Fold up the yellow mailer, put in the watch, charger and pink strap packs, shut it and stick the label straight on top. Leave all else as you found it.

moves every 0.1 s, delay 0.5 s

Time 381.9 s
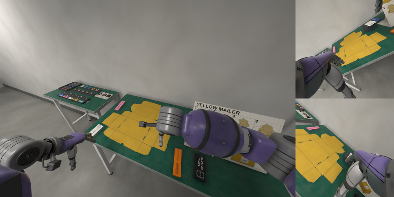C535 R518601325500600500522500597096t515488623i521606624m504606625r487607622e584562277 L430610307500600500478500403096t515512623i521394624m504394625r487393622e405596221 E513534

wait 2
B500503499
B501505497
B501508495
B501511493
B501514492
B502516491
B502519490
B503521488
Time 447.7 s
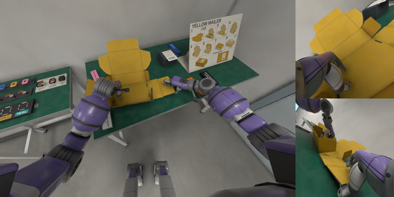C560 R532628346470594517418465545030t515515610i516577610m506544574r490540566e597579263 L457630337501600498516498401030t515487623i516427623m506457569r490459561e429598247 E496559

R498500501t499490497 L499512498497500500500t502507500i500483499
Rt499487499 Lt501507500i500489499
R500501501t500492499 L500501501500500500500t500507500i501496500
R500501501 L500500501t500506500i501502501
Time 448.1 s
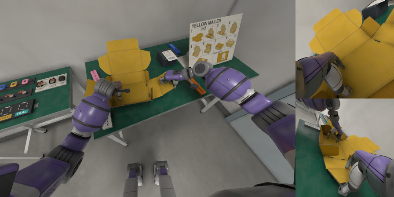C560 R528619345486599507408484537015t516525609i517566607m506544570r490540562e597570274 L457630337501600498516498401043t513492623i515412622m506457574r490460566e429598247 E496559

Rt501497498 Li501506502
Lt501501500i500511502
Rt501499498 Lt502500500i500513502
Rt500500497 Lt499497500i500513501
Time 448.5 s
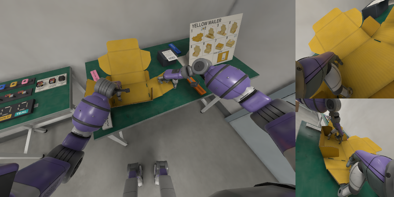C560 R527619345486599506408485536030t515515607i516577608m506544574r490540566e597570274 L457631336501600497516497401055t513497623i514396621m506457574r490460566e429598247 E496559

Rt500500497 Lt499496500i500512501
Rt500500497 Li500510501
Li501508501
Li501507500
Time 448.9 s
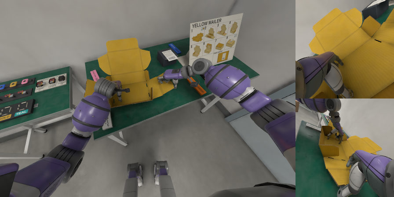C560 R527619345486599506408485536031t516514607i516577608m506544574r490540566e597570274 L457630337501600498516498401055t514500622i515403623m506457574r490460566e429598247 E496559

hold
hold
L500508498497501500500i500503500
R498498499500500499500 L500512497496502500500t501500500
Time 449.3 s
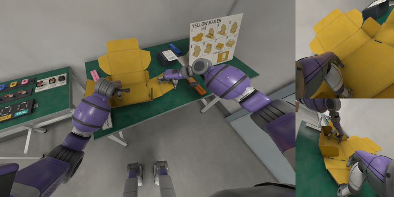C560 R527619345486599506408484536028t516517606i516577608m506544574r490540566e597570274 L457630337501600499516499401047t513496623i514412624m506457574r490460566e429598247 E496559

R493491497499498497500t499498498 L500513496t502500500i501501501
R486483495498495495500
R474475494498491494500 Li501500502
R465471492498488494500 Li502500502
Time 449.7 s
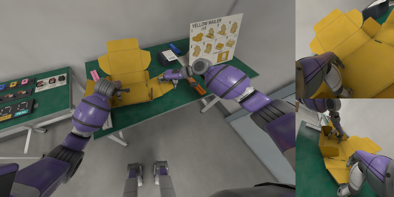C560 R527619345486599506408484536028t516517606i516577608m506544574r490540566e597570274 L457630337501600499515498401045t513495623i515414623m506457574r490460566e429598247 E496559

R460473492498488496500
R457478491499489499500t501498498 Li502499501
R455484491500492501500
R452490491500495502500 Li502498501
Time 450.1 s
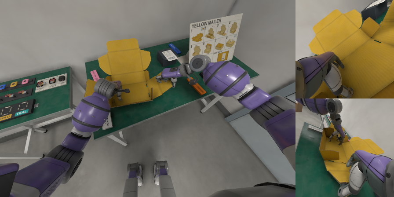C560 R522613343491600504405490530028t515517606i516577608m506544574r490540566e594568279 L457630337501600499514499401045t515495623i514414623m506457574r490460566e429598247 E496559

R454497491500498502500
R454502491500499503500t500498498 Li502497501
R463505493
R475505496e486503504
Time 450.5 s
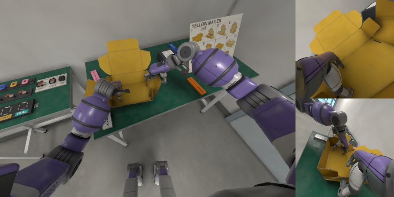C560 R505604339493600501401493515028t516517606i516577608m506544574r490540566e585567287 L457630337501600500514500401045t515495623i515413623m506457574r490460566e429598246 E496559

R497501501e500498501 Li502496501
R516498505500501500500e512495498
R533496509500501499500
R541496511500501498500 Li501495501
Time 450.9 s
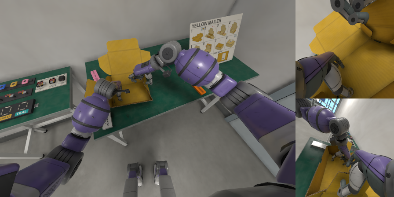C560 R487603335491600501401490513029t516516607i516577608m506544574r490540566e574570291 L457630337501600500514500401046t515495623i515413623m506457574r490460566e429598246 E496559

R546501512499502498500
R546505512499504498500
R545504512499505498500 Li502494501
R543498512500504498500t500499500
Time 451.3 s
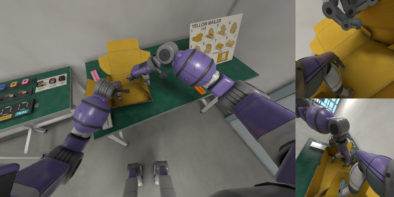C560 R491603336491600502401491514028t516517606i516577608m506544574r490540566e577568291 L457630337501600500514500401046t515495623i515413623m506457574r490460566e429598246 E496559

R537490511500503499500t500499500
R526485509499505499500t500497502i500503501
R505489510498515499500t499493509i499508509 Li502493500
R485497512497527498500t499490514i499513517
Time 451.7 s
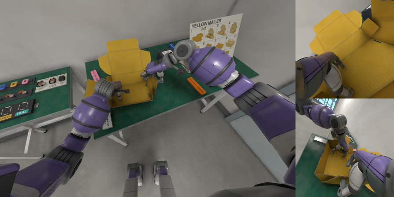C560 R512603341494600501402494519028t516517606i516577608m506544574r490540566e588566286 L457630337501600500514500401046t515495623i515413624m506457574r490460566e429598246 E496559

R471504515495538498500t499485515i500513515
R466505518495545497500t500482509i500515507 Li502493500
R464504519495548497500t501484503i501511501
R463504519495549497500t500491499i500510498 Li502493500
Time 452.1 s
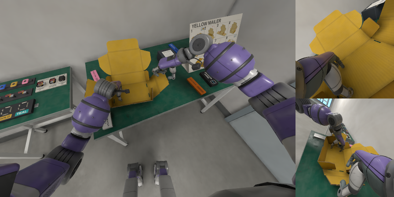C560 R521598344495600501404495529033t516514610i516580611m506544574r490540566e594562284 L457630337501600500514500401046t515495623i515412624m506457574r490460566e429598246 E496559

R463504519495550497500t500495498 Li502492500
R464505519495549497500
R465505518495549497500e431498518
R466505517495547497500e429491515
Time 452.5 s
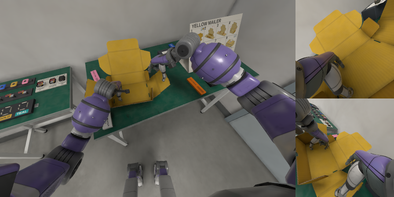C560 R508600350498600495437502578064t515493624i515601625m506544574r490540566e583566289 L457630337501600500514500401046t515495623i515412624m506457574r490460566e429598246 E496559

R473504514497538497500
R480503510498528497500 Lt499500500
R489502506498515498500 Lt500501500i502492500
hold
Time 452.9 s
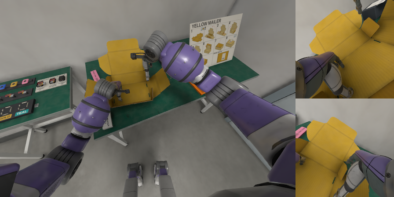C560 R494601357495599489502511599070t515488623i515604624m506544574r490540566e557568297 L457630337501600500514500401046t515495623i515412623m506457574r490460566e429598246 E496559

R500502502
R500502501500500500500 Lt498499500i502491500
Lt500499500
hold
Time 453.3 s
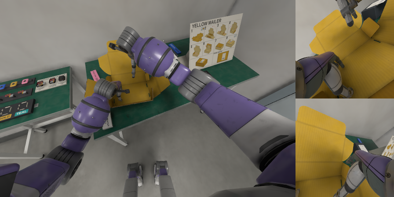C560 R485602360494599487543514589071t515488623i515604624m506544574r490540566e538563300 L457630337501600500514500401046t515495623i515412623m506457574r490460566e429598246 E496559

Lt501500500
hold
R500502503 Lt497500500
hold
Lt500501500i501491500
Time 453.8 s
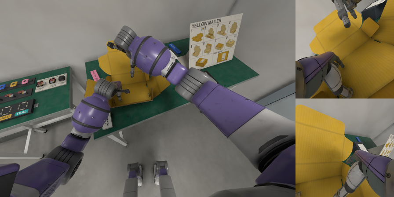C560 R485602360494599487543514589071t515488623i515604624m506544574r490540566e537563300 L457630337501600500514500401046t515495623i515411623m506457574r490460566e429598246 E496559

R500501502
hold
Lt501500500i501491501
Lt501500500
hold
Li502490500
hold
Li502490499
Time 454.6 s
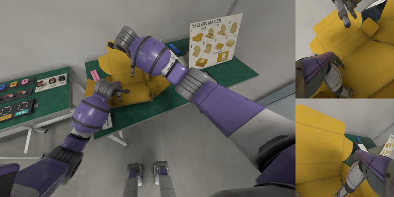C560 R485602361494599487543514589071t515488623i515604624m506544574r490540566e537563300 L457630337501600500514500401047t514496623i515411623m506457574r490460566e429598246 E496559

hold
hold
Li502490499
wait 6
Lt499500500
hold
hold
Lt501500500
Lt501500500
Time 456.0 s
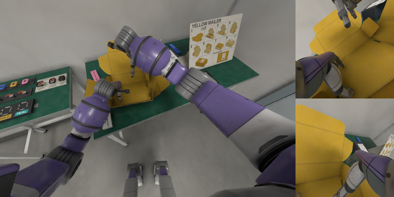C560 R485602361494599487543514589071t515488623i515604624m506544574r490540566e537563300 L457630337501600500514500401047t515496623i515411623m506457574r490460566e429598246 E496559

hold
Lt499500500
Li503490500
hold
Lt501500500
Li502490500
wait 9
Li501490500
hold
hold
hold
hold
hold
hold
hold
hold
Rt500496499i501507497m499501506r500500502
Rt499488495i503515493m498512525r499503518
Rt498482490i505522486m497549540r497529544
Rt499481486i505521485m498572530r496566544
Rt499488490i503514489m500569510r497581520 Li502489500
Rt501494493i501507493m501540495r501558498
Rm501519493r502526492
Rm500508496r501513493
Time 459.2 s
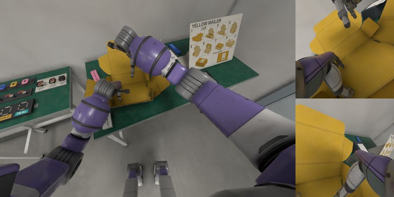C560 R485602361494599487543514589085t515480620i517611622m505549591r490541577e537563300 L457630337501600500514500401047t515496623i515411624m506457574r490460566e429598246 E496559

R499504503
R499515506
R499526507501500500500
R502530498501500499500 L500513500495501498500
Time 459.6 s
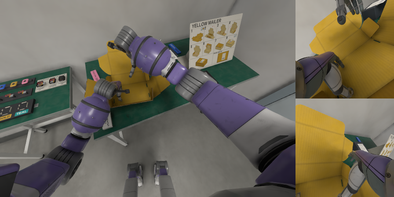C560 R485602361494599487543514589096t514465607i521630608m504624611r487622610e537563300 L457630337501600500514500401047t515496623i515411624m506457574r490460566e429598246 E496559

R504527487502500499500 L499513500495501496500
R505517478503500498500 L499513500495500495500i502489499
R504509472504500498500e518517490 L499513499495500495500
R503503471 L499512499495501496500t499500500i501494499
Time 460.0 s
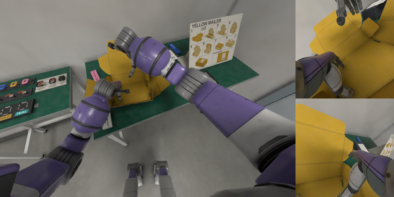C560 R485607362494599488543514589096t515464606i521630607m504630608r487631604e536564299 L457630337501600500514500401047t515496623i515411624m506457574r490460566e429598246 E496559

R503504471 L499512499496501497500i501497500
R503506473497497501500 Li501498500
R503508476495495501500m499496502 Lt501500500i501499500
R504509480494494502500m500495503 Li501500500
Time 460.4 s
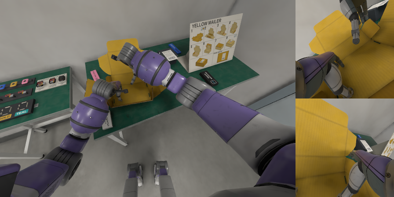C560 R487614355496600491544510590096t515464606i521630607m504631608r487631604e542572295 L457630337506600500514499401049t515496623i516406624m506457574r490460566e428598245 E496559

R503509484494495502500m500494504 L500510498i501502501
R502508491m501495504 L500501494
R500504498497499501500m501496503 L499488489i500504501
L498470485t497500500i499508501
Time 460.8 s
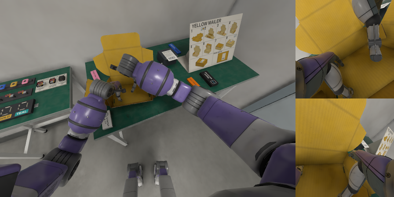C560 R488615343496600492540508591096t515464606i521630607m503634606r487631604e547577291 L457630337509600500514498401050t515496623i516405623m506457574r490460566e428598245 E496559

L498457480499502500500t499502502i499501502
Rm501499501 L498457474501511501500t499507502i499495502
Rm502500500 L498464468503522502500t501506501i500495501
L499479466505532504500
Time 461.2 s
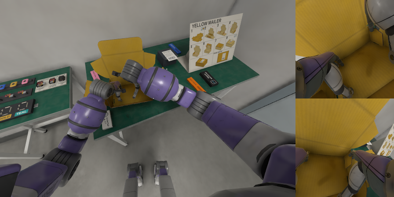C560 R489617337495599488536513592096t515464606i521630607m503629609r487631604e550579289 L457630334509600498514497401050t516496623i516404623m506457574r490460566e427598243 E496559

Ri500499501m502501500 L499491467507538504500
Rm501501500 L500496467508541504500t500501500
L500497467508540504500
Ri499500500 L499498467508540504500
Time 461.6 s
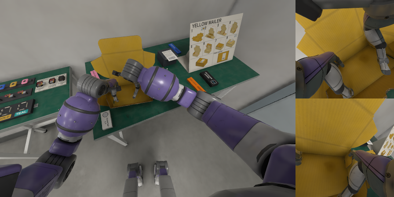C560 R489617337495599487536514592096t515464606i521630607m503628609r487631604e550579289 L456614326508600498504498400055t514500624i515405626m506457574r490460566e419596241 E496559

Rm501500500 L499498468507539503500
Rm500500499 L499497468507540503500
L499497471507536503500
L499498477506529503500
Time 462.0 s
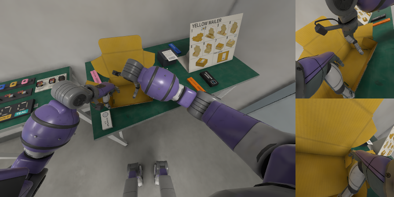C560 R489617337495599487536514592096t515464606i522629607m504630609r487631604e550579289 L456609312502600506453506412057t515502624i515404625m506457574r490460566e402586229 E496559

Ri499500499 L499499484504521502500
Rm500499500 L500500491
Ri499501499 L500500497500504500500
L500500500
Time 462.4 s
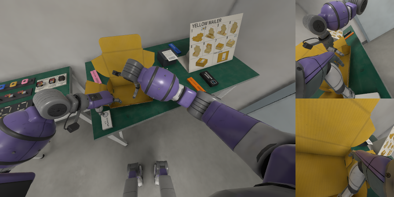C560 R489617337495599487536514592096t515464606i521629607m504631608r487631604e550579289 L456608299502599515413510451058t515503624i515404625m506457574r490460566e388571223 E496559

hold
Rm501498501
hold
R500500499
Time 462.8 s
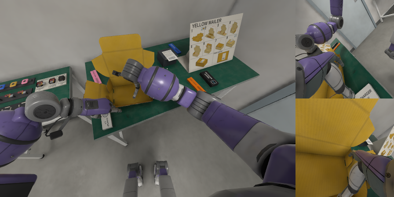C560 R489617337495599487536514592096t515464606i521629607m504631607r487631604e550579289 L456608294504598520404509474058t515503624i515404625m506457574r490460566e385566223 E496559

R500500498m501498502
R500500498
Ri500500501
hold
hold
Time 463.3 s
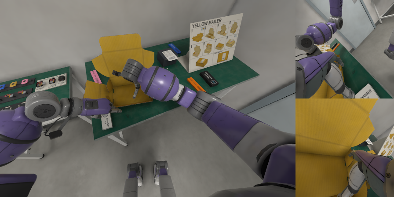C560 R489617337495599487536514592096t515464606i521630607m504631607r487631604e550579289 L455608294504598519404509475058t515503624i515404625m506457574r490460566e385566223 E496559

R498500501500504500500i499500500
R497500502500508500500
R495500503499511500500i499500499m500499500
R496501502499511500500
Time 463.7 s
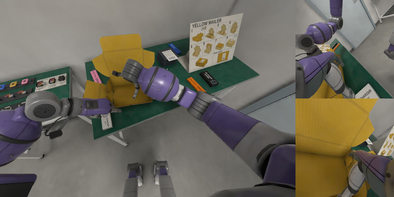C560 R489617337495599487536514592096t515464606i521630607m504630609r487631604e550579289 L455608294504598519404509475058t515503624i515404625m506457574r490460566e385566223 E496559

R498503498498510501500
R501505494497508502500m501499501e498501499
R502506492496505503500i498501499e503500500
R502505493496502503500e506500500
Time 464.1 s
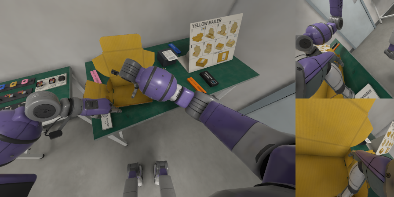C560 R487617338493599487546515587096t515464606i522629607m504630608r487631604e547579289 L455608294504598519404509475058t515503624i515404625m506457574r490460566e385566223 E496559

R501504496i497502499m501497502e504500500
Rm502496502
R501501500
Ri497502498m502495502
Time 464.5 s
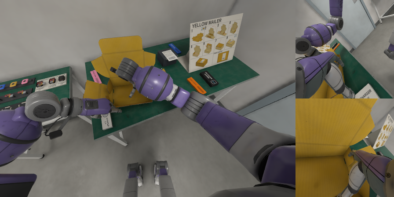C560 R487618336490598485554518582096t515464606i522629607m503632607r487631604e545579289 L455608294504598519404509475058t515503624i515404625m506457574r490460566e385567223 E496559

hold
Lt500501500i501498500m500500504
Ri496503498m502495503 Lt500504500i502495500m499498520r499501513
Lt500507499i504492499m498478541r498493537
Ri496503497m503494503 Lt500508499i505493499m498445545r497456553
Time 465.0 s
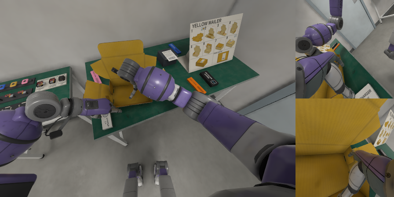C560 R488619335488598483553520582096t515464606i522629608m503632607r487631604e546579289 L455608294504598519404509475058t515503624i515404625m506457574r490460566e385567223 E496559

Ri496503497 Lm499447529r497439541
Lm500460509r499448517
Rm503494503 Lm500482500r501470500
Ri495504497 Lr501487498
Rm503493503 L500502500t500498501i500502501m500503500r500501499
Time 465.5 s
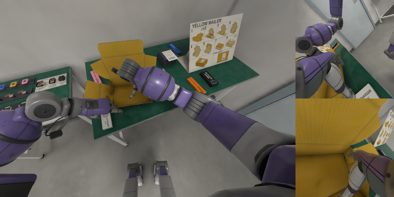C560 R488619335489598483553520582096t515464606i522629608m503632607r487631604e546579289 L455608294504598519404509475071t515508624i518397625m505447607r490459593e385567223 E496559

Ri495505496 L497509499500501500500t500492501i500505501r500504500
L495518498t500491501m500504499r500505500
L495526499500502500500t500493501i500506501m500504500r500504500
L497531500i500505500m500504500
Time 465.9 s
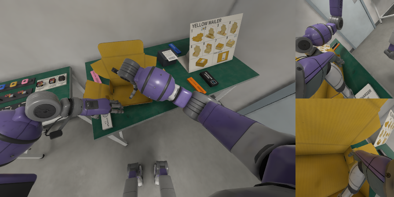C560 R488619335489598483553520582096t515464606i522628608m503631607r487631604e547579289 L455608294505598519404509475096t515512623i521394624m504396626r488398622e385567223 E496559

Rm504494504 L499528501e509514495
Ri496505496 L500523502t500501499
L498511510t500501499
L496501518t500497501i500503501m500502500
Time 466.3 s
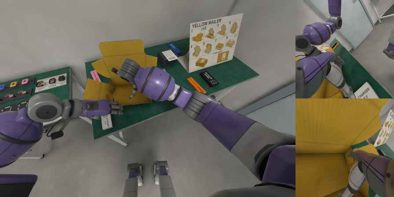C560 R488619335489598483553520582096t515464606i521629607m503630608r487631604e546579289 L454614293505598519403509476089t515504624i521400625m504400625r488401622e386567221 E496559

L496494522t500499500i500499500m500501500
L497493522i500499500
R500501500 L497494519
L497496516m500499500
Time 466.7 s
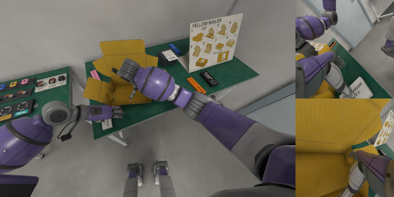C560 R488619335489598483553520582096t515464606i521629607m504630608r487631604e546579289 L453623295505598519403510477084t515503625i521404625m504404626r488403622e389572221 E496559

Rm503495502 L498498510
Ri496505496
hold
Lr499500500
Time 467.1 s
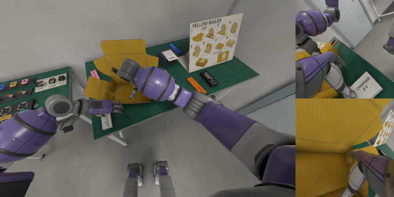C560 R488619335489598483553520582096t515464606i521630607m504630609r487631604e546579289 L452621303505598519403509477083t515502625i521404626m504405626r488403622e390574227 E496559

Rm503496502 L499499500t500498500i500502500m500502500r499502500
Ri496504496 L497491497t500492500i500507500m500508500r500508500
L493482495501500500500t500489500i500511500m500511500r500512500
L489475498504500500500t500489500i500511500m500512500r500512500
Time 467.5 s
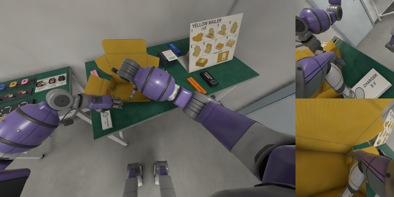C560 R488619335489598483553521582096t515464606i521630607m504630608r487631604e546579289 L451620306505598519403510477083t515502625i521404626m504404626r488403622e391575229 E496559

L487475506509501500500t500490500i500511500m500510500r500510500
L487483520515501501500t500497500i500501500m500501500r500504500
Ri496503497 L489495531519501501500t500501500i500501500m500502500
Rm502496502 L491504534518501501500t500497500i500505500m500505500r500505500
